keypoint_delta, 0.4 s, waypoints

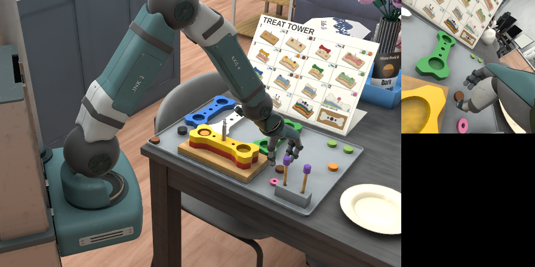R 239 789 1108, -1 100 0, 88 1 48, 39, tips 15 20 125, 24 73 125, 7 74 125. Base. Camera 834, 1 54 84, 100 -2 0

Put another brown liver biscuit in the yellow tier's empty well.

R500509499506501502498500498t500500500i500500500m500500500 B500500500
